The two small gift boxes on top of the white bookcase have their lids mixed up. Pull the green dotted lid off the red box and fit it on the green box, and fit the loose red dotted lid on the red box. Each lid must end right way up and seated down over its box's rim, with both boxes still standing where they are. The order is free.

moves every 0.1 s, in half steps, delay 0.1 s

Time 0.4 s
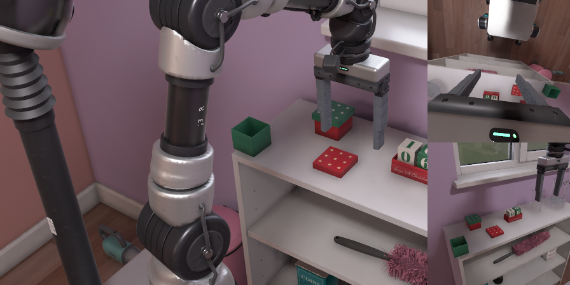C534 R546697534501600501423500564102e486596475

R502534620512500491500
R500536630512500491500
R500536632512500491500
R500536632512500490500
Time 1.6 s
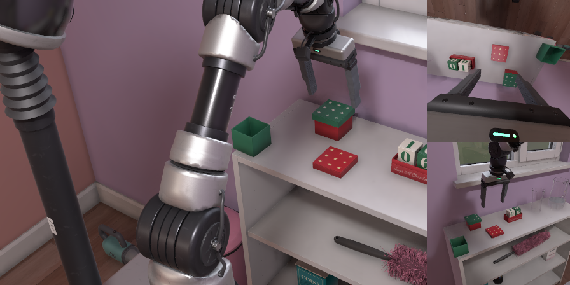C534 R546716602517596520423500564102e500616512

R508550622512498491500
R509560612509498493500
R510560586506500494500
R511554559
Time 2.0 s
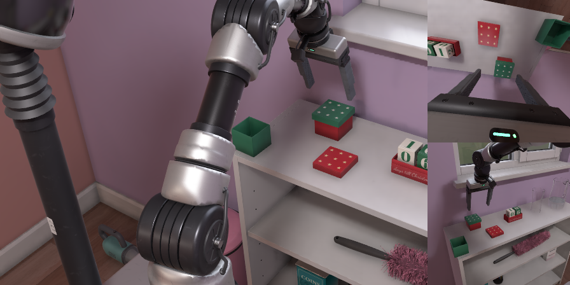C534 R547725622521595525423500563102e501631526

R510536531
R507522515
hold
hold
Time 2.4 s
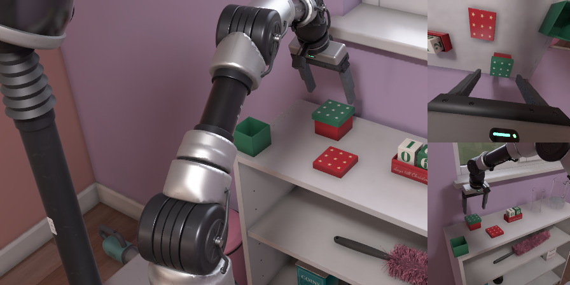C534 R548730626522594526423500564102e502636530

hold
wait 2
R500524506
R500550513
R504576518
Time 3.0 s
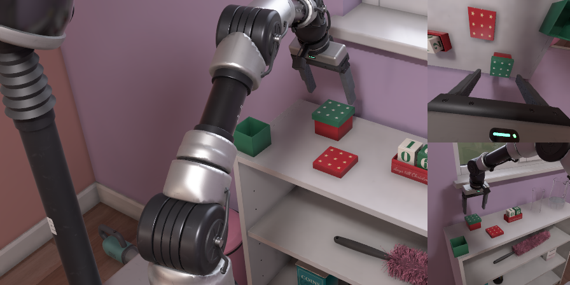C534 R548732626522594526423500564102e502638531

R509580522
R510564519502500501500
R508544513
R504520506
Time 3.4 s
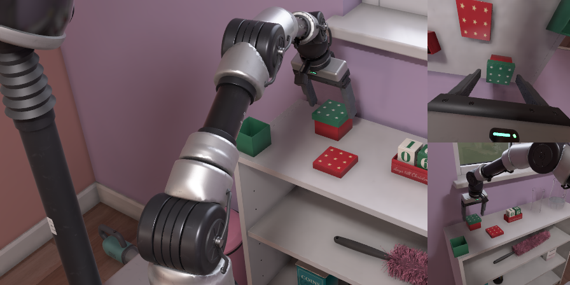C534 R549745630522594526423500564102e504647535

hold
hold
R500500500500500500467
hold
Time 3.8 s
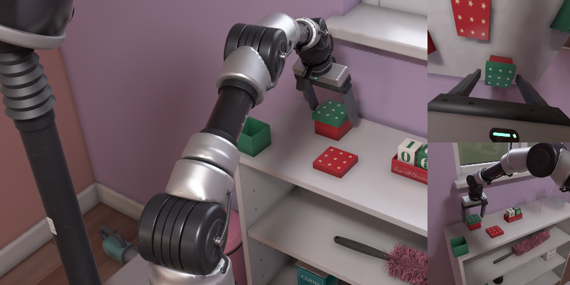C534 R550747630522594527423500564100e504648535

hold
hold
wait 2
R500492500
R500482500
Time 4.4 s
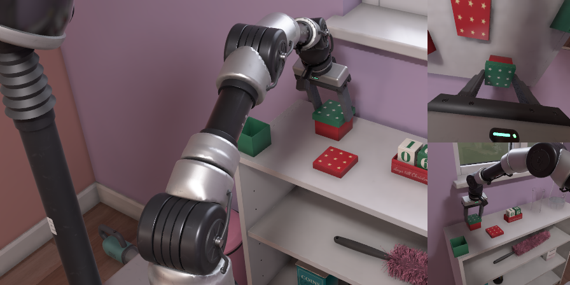C534 R550747630521594527423500564078e504648535

R500466500
R496456499
R472454494
R441460487502502501500
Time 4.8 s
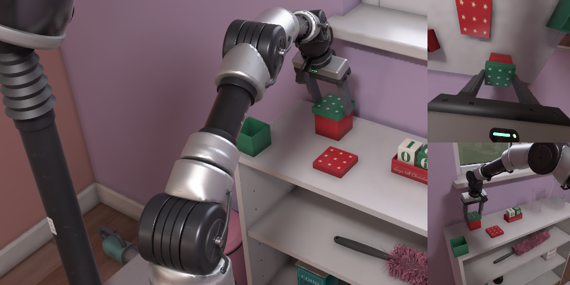C534 R549740630521594527423499564077e503644534

R408470484
R388482479504504499500
R378492478506504500500
R375496476508506501500
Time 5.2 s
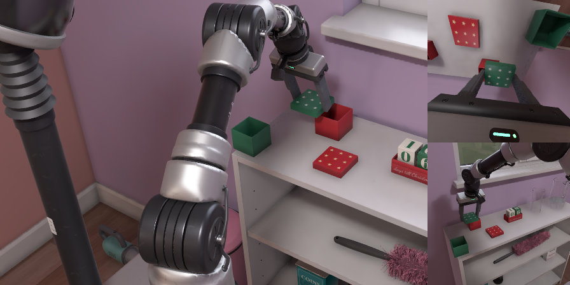C534 R531736627522593529424498565078e492632530

R375496475508506501500
R377498477508504501500
R383502477506504500500
R393508479504504501500
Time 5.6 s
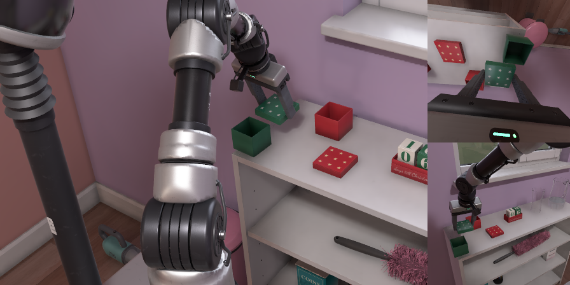C534 R509736623523591534426494567078e478623526

R417514483
R445518489
R474516495500500500500
R488512498
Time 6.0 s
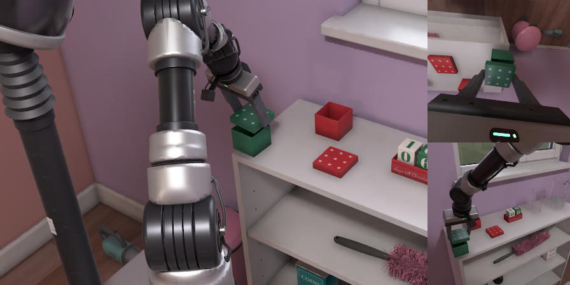C534 R498738620523591534427493568078e471622526

R496506501
hold
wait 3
R500502500502502501500
R500508500502506501500
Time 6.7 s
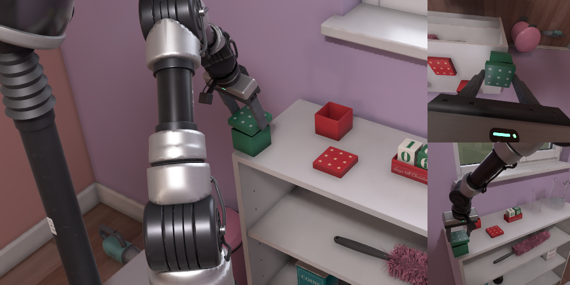C534 R497739620523591534427493568077e470622526

R500512500503508499500
R500514500501508498500
R500514500
R499514502
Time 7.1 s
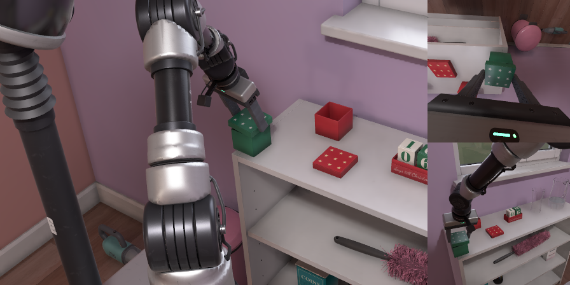C534 R497741620525591534430493571078e468623527

R500510506
R501508509
R501508509493500502500
R501512503487500502500
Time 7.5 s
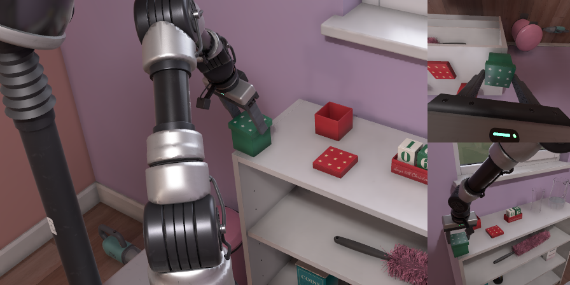C534 R497743621525591534430493571077e468625529

R500514500483500500500
R499516497485500499500
R499516497
R501516498496500501500
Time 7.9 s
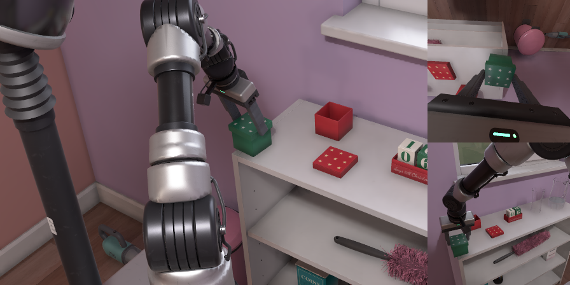C534 R497745621525593525430499571078e470629532

R501514498
R501514498
R500500500
hold
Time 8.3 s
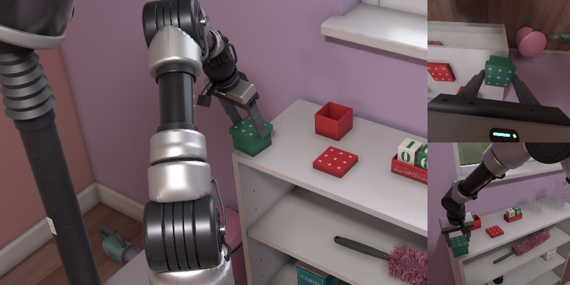C534 R497747621524594524430500571077e470630533

hold
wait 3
R500500500500500500525
hold
hold
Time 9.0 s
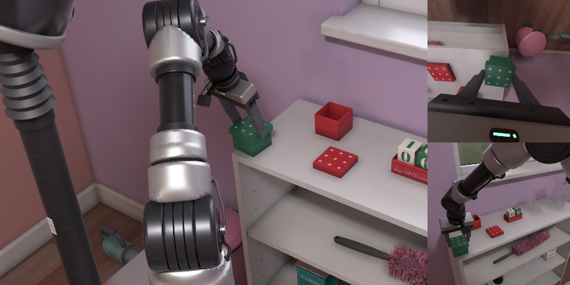C534 R497747621524594524430500571090e470630532

hold
hold
R500496500
R500488500
R500472500
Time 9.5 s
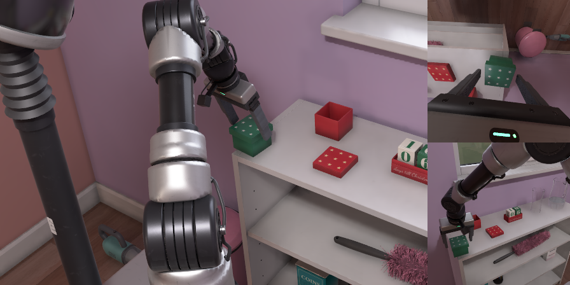C534 R497747621525594524430500571102e470629532

R500456500
R517450487
R544454467500498500500
R573468445500496500500
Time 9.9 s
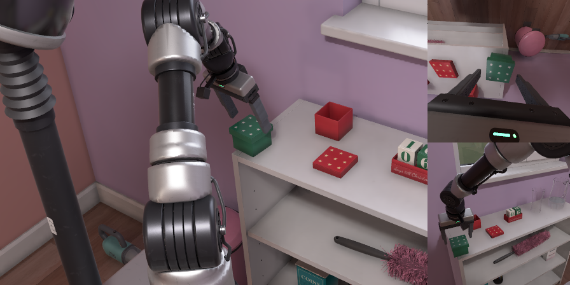C534 R499739620525594524430500571102e472625528

R591480430500494500500
R600490423500492500500
R605496419498492499500
R605498419498492499500
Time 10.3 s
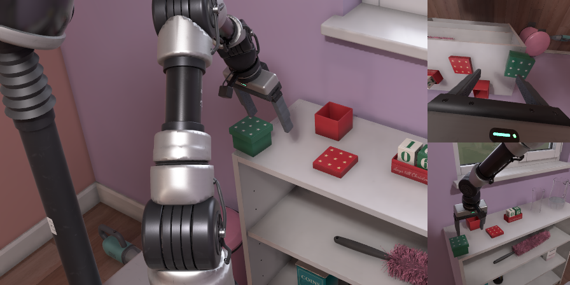C534 R514736608524594526427500568102e481617520

R605500419498492499500
R603508426500494500500
R599522436499494502500
R582534455
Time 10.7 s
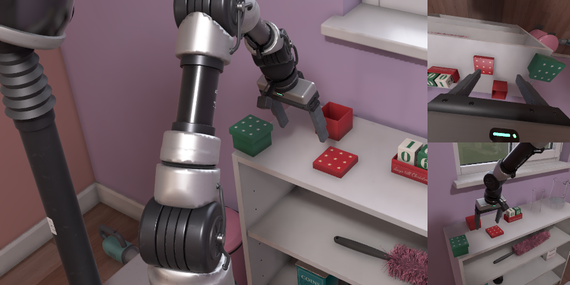C534 R533737595523594526424500565102e492614513

R558540474
R531532492500498500500
R513522500
hold
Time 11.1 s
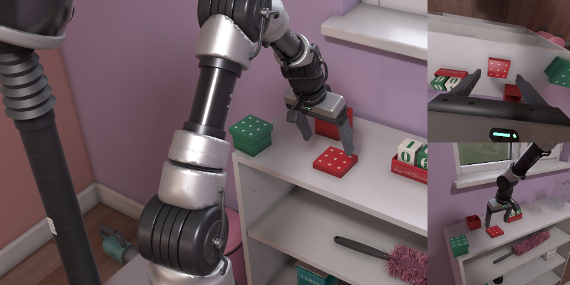C534 R542743590521594526423500564102e498617513

hold
hold
hold
hold
R506522506
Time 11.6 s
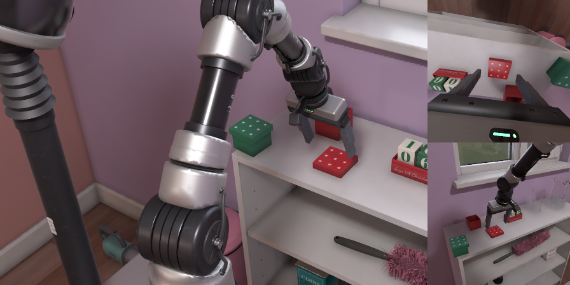C534 R543743590521594527423500564102e498617514

R510544512
R517568519
R517572519501502498500
R514558515
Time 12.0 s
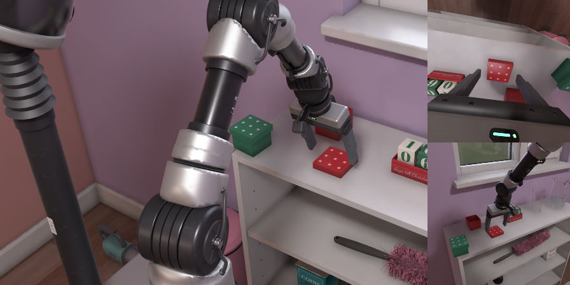C534 R545753593522594526423500564102e501623520

R509540512
hold
hold
R500502500
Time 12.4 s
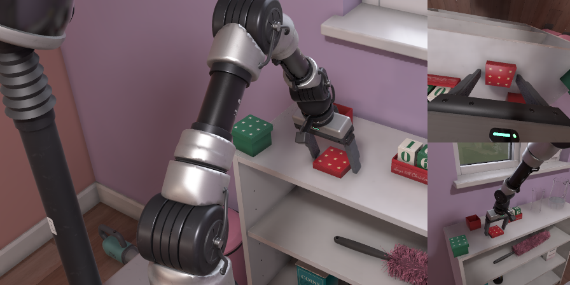C534 R546758594522594527423500564102e502627523

R500502500500500500467
hold
R500500500
hold
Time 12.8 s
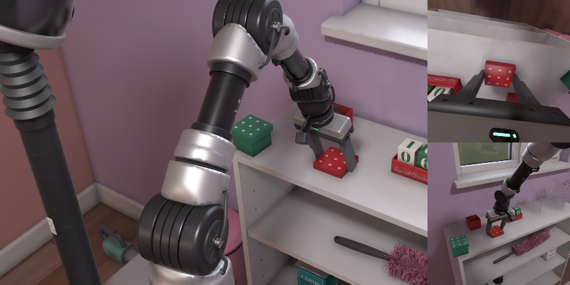C534 R546758594522594527423500564078e502627523

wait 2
R500492500
R500482500
R500466500500500500490
R499452502
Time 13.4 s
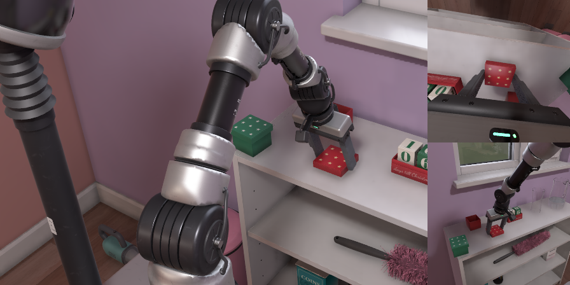C534 R546756594522594527423500564077e501626521

R501432509
R501420520502500501500
R505416551506500502500
R510426580508498501500
